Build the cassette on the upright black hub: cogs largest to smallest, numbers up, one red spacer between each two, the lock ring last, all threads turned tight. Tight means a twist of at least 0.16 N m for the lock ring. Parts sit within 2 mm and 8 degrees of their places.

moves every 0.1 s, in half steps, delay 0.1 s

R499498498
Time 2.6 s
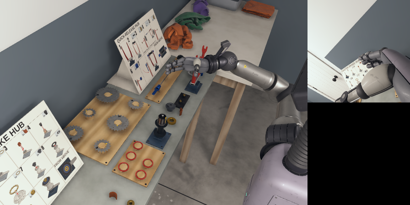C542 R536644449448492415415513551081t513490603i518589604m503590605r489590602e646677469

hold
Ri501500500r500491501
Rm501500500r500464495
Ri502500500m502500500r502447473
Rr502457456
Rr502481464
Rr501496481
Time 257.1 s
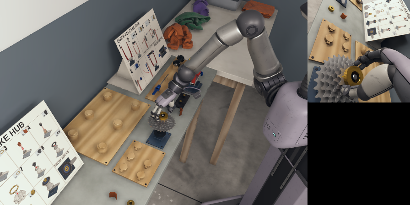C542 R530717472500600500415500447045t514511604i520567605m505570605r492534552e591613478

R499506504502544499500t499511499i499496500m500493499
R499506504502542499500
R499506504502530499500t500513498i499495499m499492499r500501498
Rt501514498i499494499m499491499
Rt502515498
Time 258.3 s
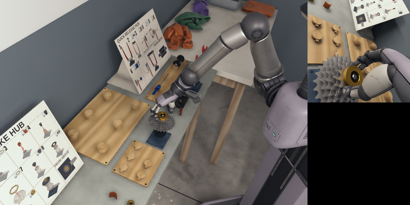C542 R530716472499600499405499468044t511511604i521566605m505569605r491536548e593612473

R501498498500500500500
hold
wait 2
R500500500t503520497
R501504502502500499500t503517497i499493499m500491498r500499500
R501506504t502509499i499498500m500495499r500498503
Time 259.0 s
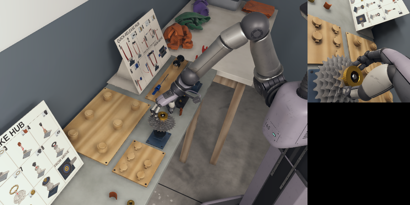C542 R530716472499600499405499468044t511511604i521566605m505569605r491536547e593612473

R501506504503498497500t501501500i499502500m500499500r500498506
R501508504501492498500t501498500i499503500m500500501r500499505
R501508504501472498500t501497500i499503500m500500501r500500505
R501508504499454498500i500504500r500500503
R501508502501440498500t500497500
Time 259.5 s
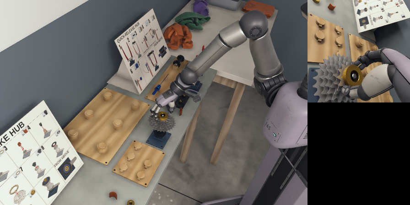C542 R530717472500600500410500456046t513510604i520569605m505570605r492534554e592612479

R501508502501440498500
R502508501501456498500t498497500
Ri500499500m501499500
hold
hold
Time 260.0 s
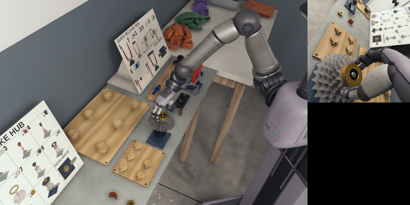C542 R529717473500600500426500433052t513507604i520572605m505570605r492534555e589614483

Rt498501500
Rt500507500i500496500m500497499
Rt500509500m500496500r500500498
hold
Rt500509500i500495500r500500498
Rt500509499i500495500m501495499r500500498
Rt501510499i500494500m501493499r500500498
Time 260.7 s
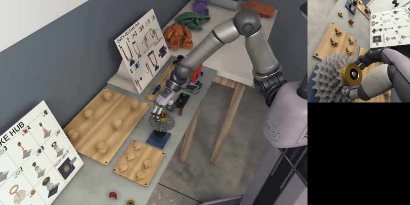C542 R530717473500600500426500433045t512512604i520569605m505570605r492534553e589614483

R503508497t501509499
Rt501510499i499494500m500492499r500501498
Rt501511499
R503508497500512500500t501513499i499493500m500491499r500501498
R503508497500526500500
R503508497500538500500t502515497i500492499m501491498
R504508499501542498500t503517497m501490498r500500499
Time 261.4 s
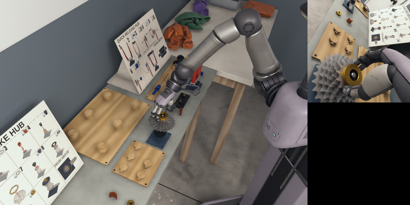C542 R530717473500600500420500439044t511512605i520568605m504569606r492536549e590613483

R503508497501542498500
R506508498501538498500t505519497i498492499r500500498
R504508501499528498500
hold
hold
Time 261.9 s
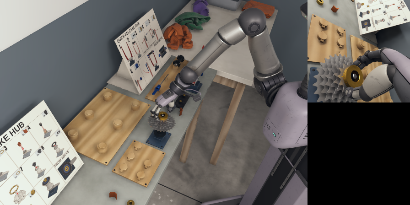C542 R530717472500600500408500461043t506513604i521567605m507570605r492536547e592612479

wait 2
Rt507516498i499494500m498490498r500500501
R502506501t507506500i499500500m498496499r500499504
Rt507494501i499506501m499503500r500498506
R501504502t507490501i499509500m499505500r500498506
R501502502t505489500i500509500m499506500r500500505
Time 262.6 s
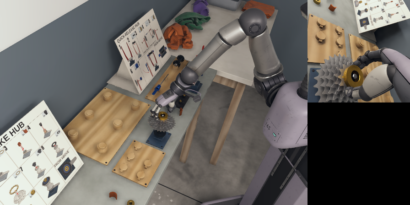C542 R530717472500600499407500463046t510512604i520569605m506572605r492534552e592612480

R500496500t503489500i500508500r500500503
R501482498t502495500i500504500
R501466498t500499500i499500500m499500500e527484513
R501448498t499502500i500498500m500499500e538480501
R501436498
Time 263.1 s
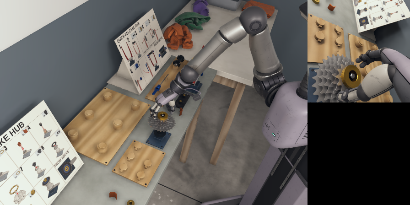C542 R530714473501600500407501463063t514501605i519577605m505577605r492534555e596610482

R501428498
R501426498
R501432498t500501500
R501446498
R501464498
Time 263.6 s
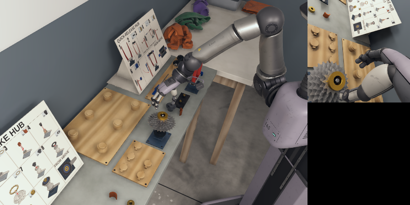C542 R530699472501600500407500463061t513503605i520576605m505576605r492534555e606606470

R500480500
R499490498
hold
R501498498
hold
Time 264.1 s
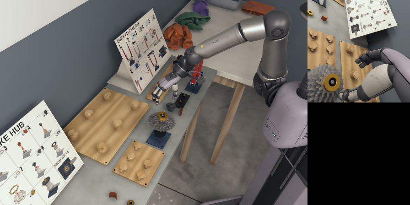C542 R530695472501600500407501463060t513503605i520576605m505576605r492534555e607606468

hold
R501508498500486500500t500501500m500499500
R501520498500474500500t500510500i500496500m500495500r500500499
R500538500501462502500t500503500i500497500m500497500r500501500e464506567
R501552502501456502500t500508500i500496500m500496500e455512578
R500560500501454502500t501518498i499490500m500490499r500500498e447520579
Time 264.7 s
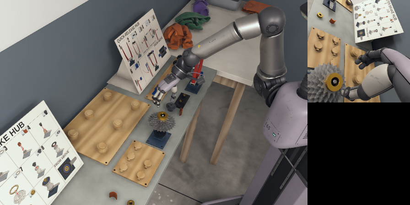C542 R530701472500600500416500446051t513509605i520573605m505572605r492534555e602607477

R500560500500452500500t500498500i500499500m500499500r500499500e445528567
R501550498500452500500e449528551
R501538498500448500500m500505500r500500501e455528537
R501520498500426500500e453530523
R501508498500398500500m500501500e446540516
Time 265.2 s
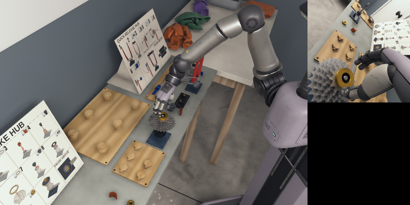C542 R530711472500600500443500418052t513507605i520571605m505571605r492534555e591613487

R502502499500376500500e440548510
R502500499502368499500
R502500501502368499500e435556463
R502498499502368499500e436558432
R504500499499366498500e441562403
